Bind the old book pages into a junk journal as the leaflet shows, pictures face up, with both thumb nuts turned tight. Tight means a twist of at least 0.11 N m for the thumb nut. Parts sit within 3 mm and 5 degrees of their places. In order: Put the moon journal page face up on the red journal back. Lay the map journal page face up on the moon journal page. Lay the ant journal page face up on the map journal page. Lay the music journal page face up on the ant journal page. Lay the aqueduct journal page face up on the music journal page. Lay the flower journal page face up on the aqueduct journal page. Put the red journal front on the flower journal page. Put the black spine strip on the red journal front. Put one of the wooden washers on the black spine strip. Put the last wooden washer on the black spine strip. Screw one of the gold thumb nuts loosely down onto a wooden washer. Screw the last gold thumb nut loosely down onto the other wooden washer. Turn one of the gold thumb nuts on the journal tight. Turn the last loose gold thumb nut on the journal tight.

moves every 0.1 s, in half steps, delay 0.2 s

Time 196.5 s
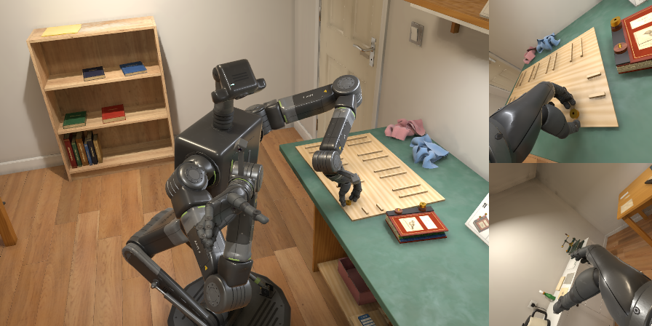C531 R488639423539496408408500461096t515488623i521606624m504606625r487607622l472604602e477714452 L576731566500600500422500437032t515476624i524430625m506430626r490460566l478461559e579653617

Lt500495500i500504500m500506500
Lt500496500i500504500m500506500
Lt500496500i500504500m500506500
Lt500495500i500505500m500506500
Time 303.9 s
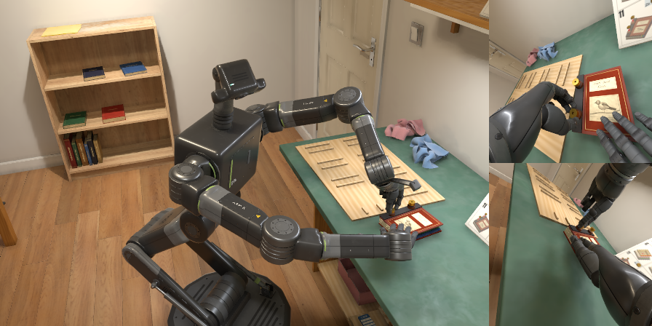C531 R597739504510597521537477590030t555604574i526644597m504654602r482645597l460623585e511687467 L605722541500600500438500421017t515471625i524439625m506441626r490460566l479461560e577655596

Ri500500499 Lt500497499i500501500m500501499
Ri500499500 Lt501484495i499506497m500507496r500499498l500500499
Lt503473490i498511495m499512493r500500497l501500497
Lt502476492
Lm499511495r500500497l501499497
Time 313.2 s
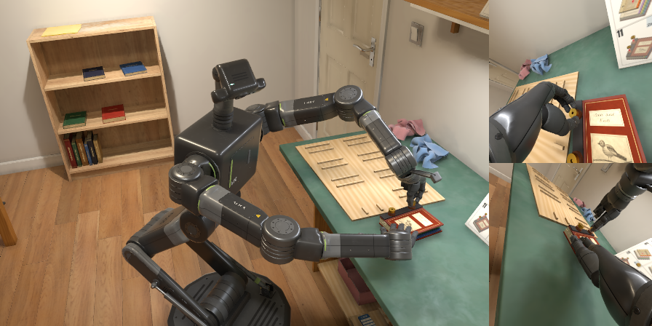C531 R598739504510597521537477590030t555604574i527643596m504653602r482645597l460623585e511686467 L624722549499600500427500432014t517468624i524439625m506440624r490459559l479460553e579655604

L502498503499608498500l500499499e498504599
L502498503500606500500
L501498502500606500500r499499499e492516581
L501498502497600499500t497490497
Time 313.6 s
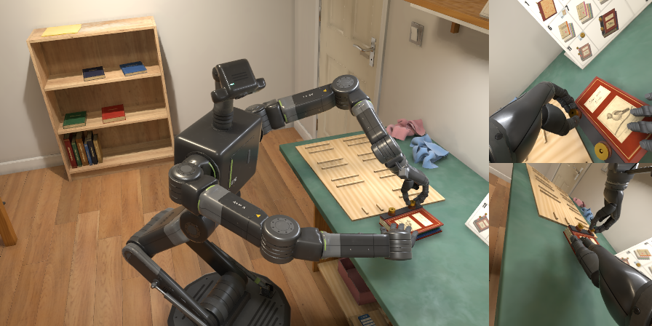C531 R598738504510597521537477590029t555604574i527643596m504653602r482645597l460623585e512686468 L624722549500600501400500510013t517468624i523440624m506440624r490458557l478458551e579655628

Rm500478518 L501498502497590499500
L503498501497582499500
L503498501499578498500
L502498499497576499500
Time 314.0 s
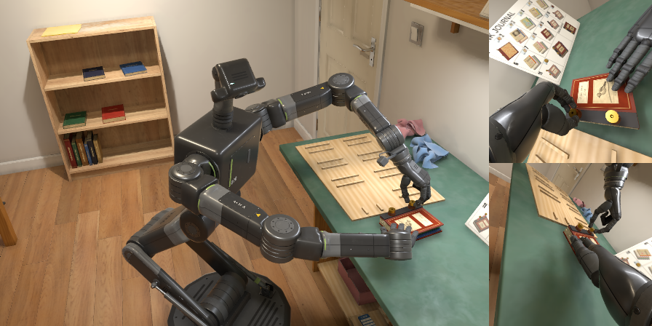C531 R598738504510597521537477590029t555604574i527643596m505653602r482645597l460623585e512686468 L624722549499600501423499564013t516467624i523439624m506440624r490457556l478458551e578658637

L502498499498578501500e509566495
Rm500479518 L502496499500584500500e513584474
L502498499500594500500e513580451
L499498498498590501500
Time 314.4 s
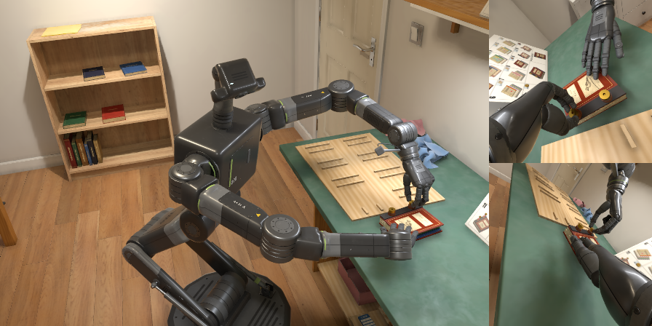C531 R598738504510597521537477590029t555604574i527643596m504653602r482645597l460623585e512687468 L624722549500600501473499596013t516467624i523439625m506440624r489457556l478458551e579671637

L498498497498576501500i500504499m500503499
L498498497497550499500
L496498498498524501500t498492498
Lt499496499i499501499m500501499
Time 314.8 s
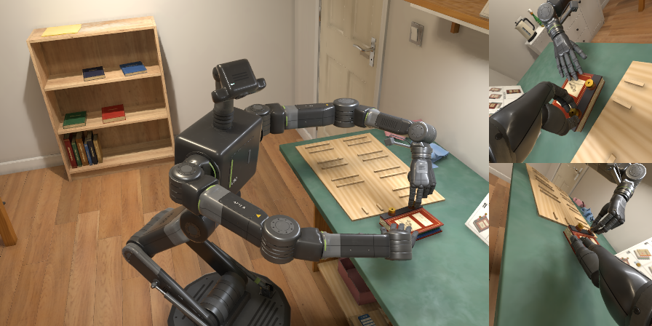C531 R598739504510597521537477590030t555604574i527643596m505653602r482645597l460623585e511687467 L624722549500600501524500597013t516467624i523439625m506440624r489457556l478458551e581678627

L498498497500502500500t501500500i500499500m500499500
Lt501501500i500498500
Li500498500m500498500
Lt500501499i500497500m500497500
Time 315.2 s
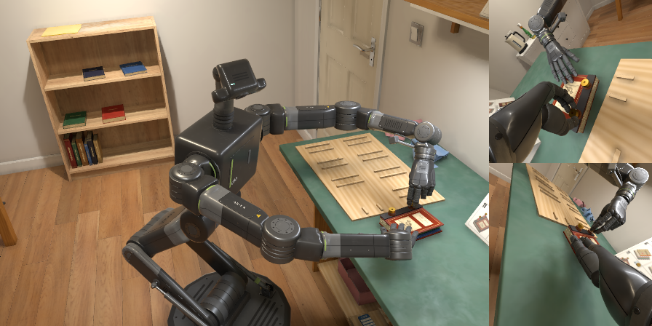C531 R598739504510597521537477590030t555604574i527643596m504653602r482645597l460623585e511687467 L624722549500600500534500594014t515468624i523439624m506439624r489457556l478458551e582678624

Lt500502499i500496500m500496500
Lt500503499i500497500
L498498501t500502500i500499500
L498498501500486500500m500498500r500500501l500500501
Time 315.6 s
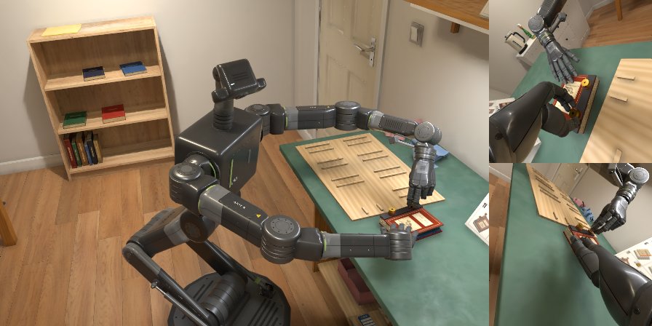C531 R598739504510597521537477590030t555604574i527643596m504653602r482645597l460623585e511687467 L624722549500600500534500594021t516471623i524435624m506436624r489457556l478458551e582678624

L500498500500464500500t500501501i500499501m500498501r500500503l501502503
L501500502502438499500t499501501i500498501m500498501r500501503l501503504
L499498503502420499500t499501501r500502506l500501503e489482564
L498498501500412500500t500501500i500499500m500499500r500501504l500501502
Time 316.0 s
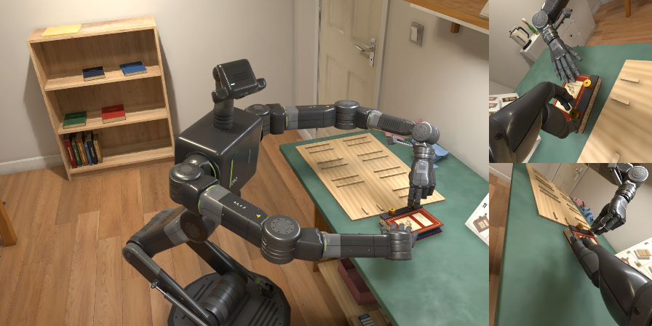C531 R598739504510597521537477590030t555604574i527643596m504653602r482645597l460623585e511687467 L624722549500600500519500598025t516473624i524434625m506433625r490458558l478459553e581678631

L497496499498410501500t500501500i500499500r500500504l500500502
L499498498498412501500r500500502
L499498498499414498500r500500502l501500502
L499498498500414500500r500500502
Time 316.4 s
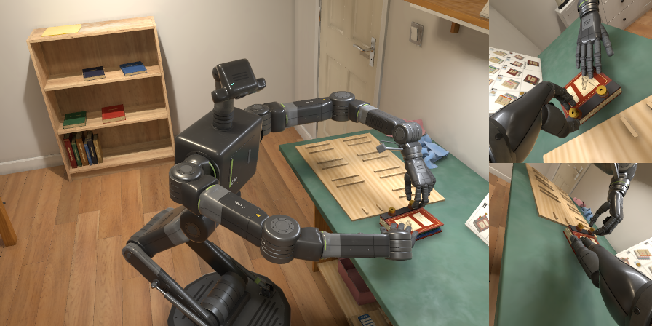C531 R598739504510597521537477590030t555604574i527643596m504653602r482645597l460623585e511687467 L624722549500600501466499594027t515474624i524432625m506432625r490459563l478460556e579674639

Rm500478518 L500498500500410500500l501500502
L500498500500402500500
L500498500500396500500r500501501l500500502
L499498498500392500500e514492420
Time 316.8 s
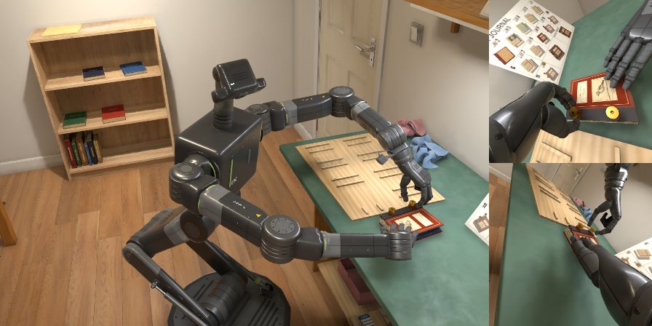C531 R598739504510597521537477590029t555604574i527643596m504653602r482645597l460623585e511687468 L624722549499600500414499551028t515475624i524432625m506432625r490459565l479461558e579670636

Rm500479518 L500498500502390499500
L498498501502392499500e506492399
L498500501503390501500
L497500502501390502500e496502394
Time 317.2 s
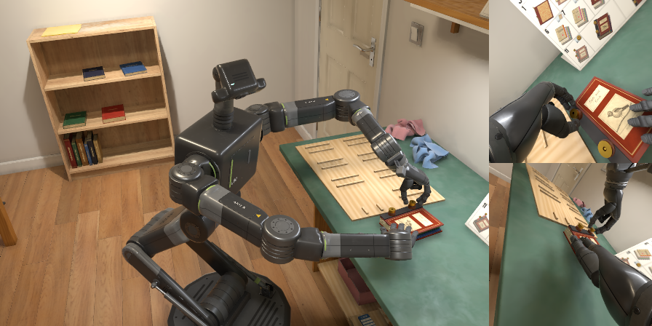C531 R598739504510597521537477590029t555604574i527643596m504653602r482645597l460623585e512687468 L625721549500600499402500480028t515475624i524432625m506432625r490460566l478461560e582669620

L494502501502398503500e488490400
L496498500501416502500e485478416
L497496499501440502500e484478437
L498498501500470500500
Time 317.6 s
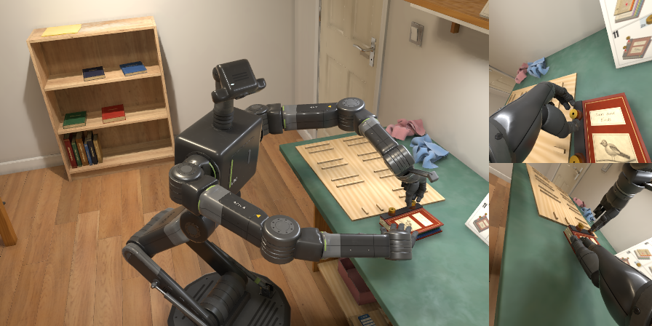C531 R598739504510597521537477590030t555604574i527643596m504654602r482645597l460623585e511686468 L624722549500600500440500420028t515475624i524432625m506432625r490460566l478461560e580666601

L498498501
hold
hold
hold
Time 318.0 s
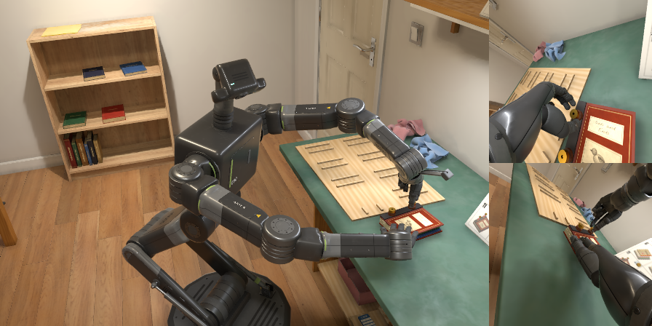C531 R598739504510597521537477590030t555604574i526643596m504654602r482645597l460623585e511686468 L624721549500600500457500410028t515475624i524432625m506432625r490460566l478461560e579665597

hold
Lt500496500i500504500m501504500
Lt500490500i500510500
Lt500496500i500505500m500505500
Li500505500m500505500
Lt500502500i500501500m500505500
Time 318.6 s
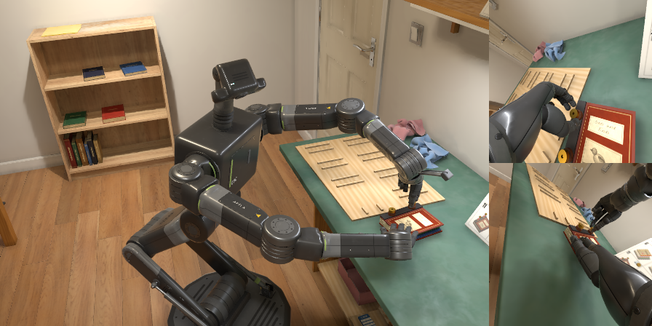C531 R598739504510597521537477590030t555604574i526643596m504654602r482645597l460623585e511686468 L624721549500600500457500410021t515471624i524436625m507435625r490460566l478461560e579665597

Lt500497500m500500499
Lt501493498i499503499m500500499r500500498l501500498
Li500502499r500500497
Rm501478519 L500498500500508500500i500503499m500501500l501500497
L501498502500528500500t500494499r500500497e502478520
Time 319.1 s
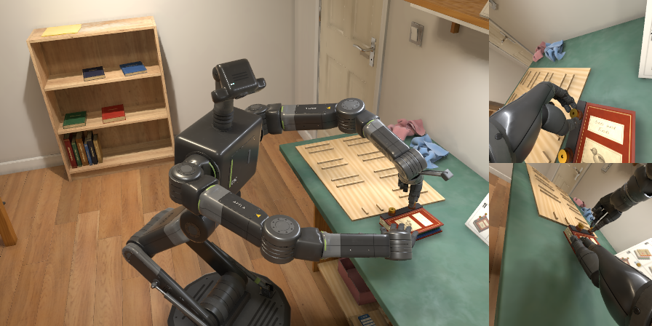C531 R598739504510597521537477590030t555604574i526643596m504654602r482645597l460623585e511686468 L624722549500600500457500410016t515470624i523440625m506439624r490460565l479461559e579665597

L501498502500556500500r500500497l500500498
L502498503500582500500t500494499i499503499m500502500l500500498e508472569
L501498502500600500500t500492498i499504499m500503499r500499497l500500498
L501498502500606500500t500491498l500499498
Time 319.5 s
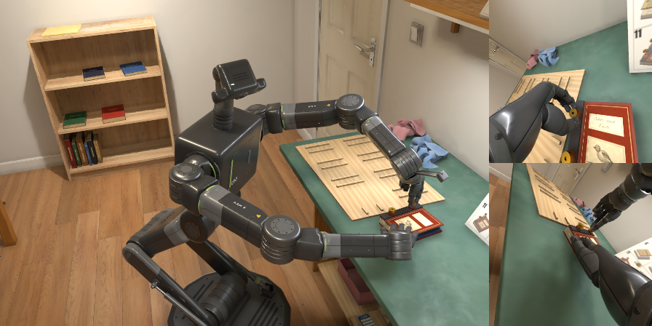C531 R598739504510597521537477590030t555604574i526643596m504654602r482645597l460623585e511686467 L624722549500600500435500424015t515469624i524440625m506439625r490460562l479460556e580661605

L501498502500606500500t500489497i499504499r500499497l501499498
L501498502500606500500t500488497i499505499m499503499l501499498
L500498500500608500500m499504498r500499498l500499498e492510593
L500498500498608501500i499505498r500499498
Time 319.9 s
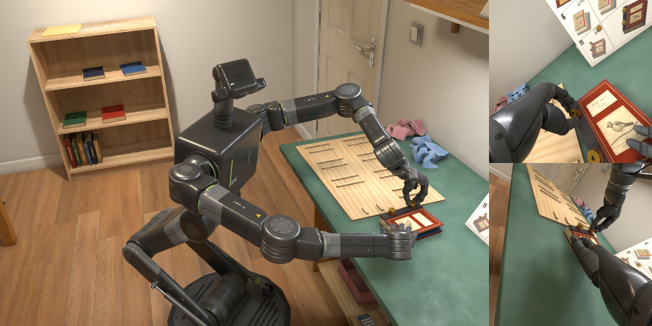C531 R598739504510597521537477590030t555604574i526643596m504654602r482645597l460623585e511686468 L624722549499600500402500478014t515469624i524441625m507440625r490459559l479460554e581660620

Rm500477519 L500498500497604499500m500504498
L500498500497594499500
L502498499497588499500t500490497r500499499l500499499
L502498499498584501500e501520509
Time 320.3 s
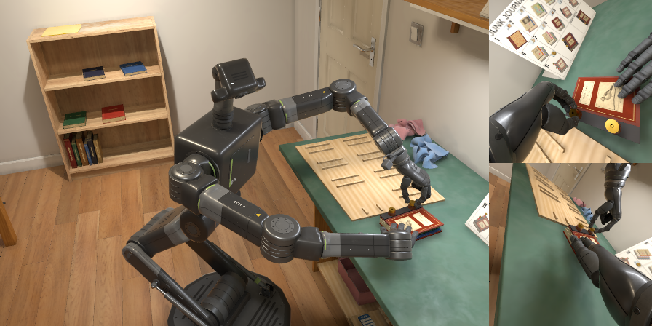C531 R598739504510597521537477590030t555604574i526643596m505653602r482645597l460623585e511686468 L624722549499600501413499550013t515468624i524440625m506440624r490458557l478459552e579663636

Rm500478519 L502498499498584501500
L501498497497584499500e509552483
L499498498497588499500e513572462
L499498498498592501500
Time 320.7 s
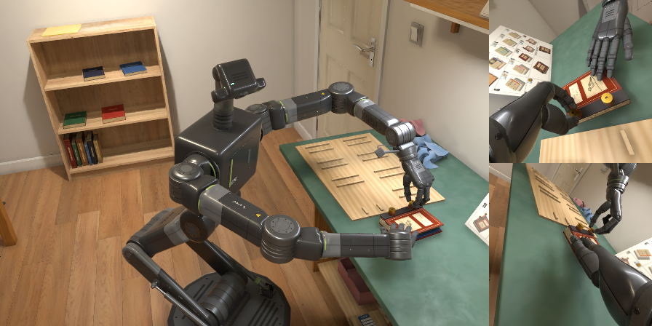C531 R598738504510597521537477590029t555604574i526643596m504653602r482645597l460623585e511687468 L624722549499600501457499590013t515468624i523440625m506440624r490458556l478458551e578667639

L499498498498584501500
L499498498498570501500
L497498499498542501500
L496498498500518500500t499492498i499504499m500503499
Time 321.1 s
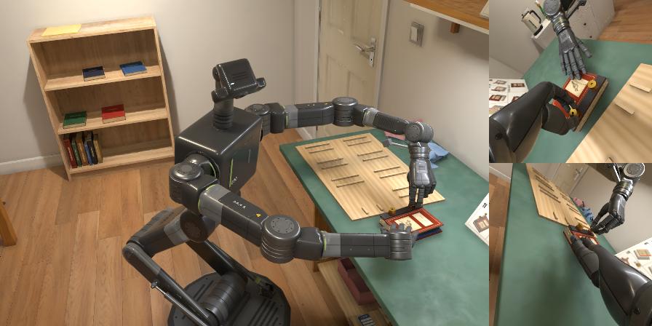C531 R598738504510597521537477590030t555604574i526643596m505653602r482645597l460623585e511686468 L624722549500600500522500598013t516468624i524440625m506440624r490458556l478458551e581678627

Lt500497499i500502499m500501499
Rm500478518 Lt500501500i500499500m500499500
L499498498t500501500i500498500
Lt500501500i500497500m500498500
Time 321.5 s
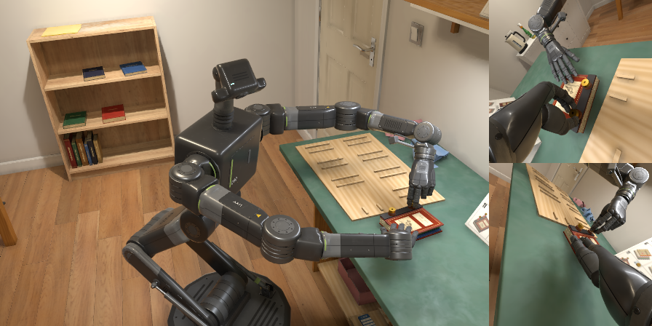C531 R598739504510597521537477590030t555604574i526643596m504653602r482645597l460623585e511686468 L624722549500600500534500594014t515469624i524440625m506439624r490458556l478458551e582678624

Lt500502500i500497500m500497500
Lt500505499i500494500m500494500r500500501l500501501
Lt500505500m500495501r500500503l501502503
Lt500503500r500501504l501502506
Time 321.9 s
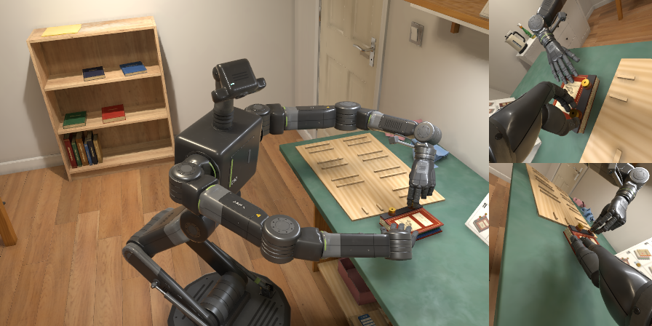C531 R598738504510597521537477590029t555604574i526643596m504653602r482645597l460623585e511686468 L624721549500600500534500594019t515471625i524438625m506437624r490458556l478458551e582678624

Li500498500r500502507l500501503
L498498501500498500500m500499500r500501504l501502503
L500498500500480500500r499500503l501502503
L500500500500456500500r500500502l501501504
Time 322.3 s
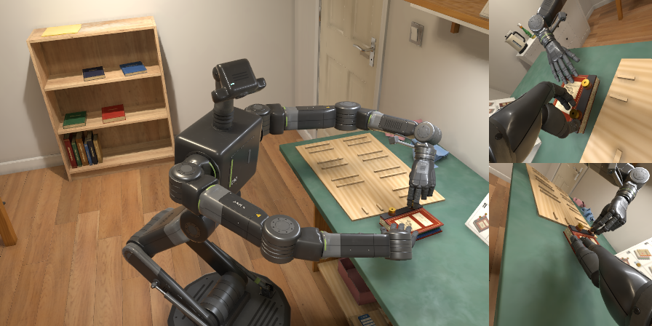C531 R598739504510597521537477590029t555604574i526643596m504653602r482645597l460623585e511686468 L624721549500600500534500594028t515475624i523433625m506433625r490459560l478460555e582678624

L498500501500430500500r500500502
L498498501500414500500r500500502e489480564
L500496500500408500500r500500502
Rm500479518 L499496498500412500500r500501501
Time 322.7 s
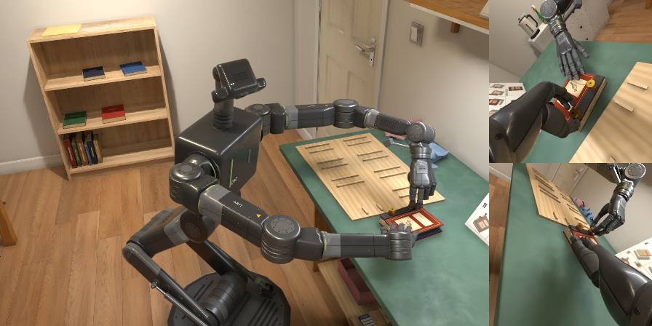C531 R598739504510597521537477590029t555604574i526643596m504653602r482645597l460623585e511686468 L624722549500600501507499600029t515475624i524432625m506432625r490459564l479461559e580678632

L499498498500414500500
L497498499498412501500
L499498498497410499500
L499498498500404500500
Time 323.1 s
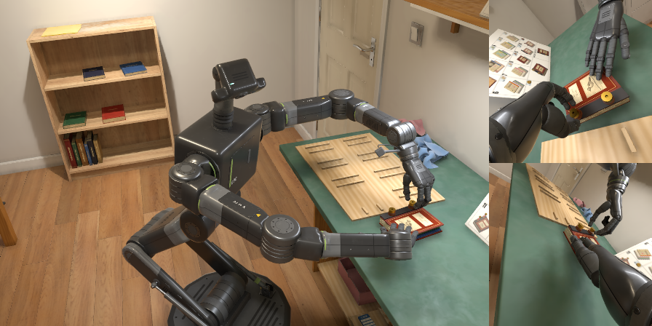C531 R598739504510597521537477590029t555604574i526643596m504653602r482645597l460623585e511686468 L624722549500600501441499581029t515475624i524432625m506432625r490460566l479461560e578672640

L500498500502396499500
L500498500502392499500
L500498500500390500500
L497498499500392500500e509496404
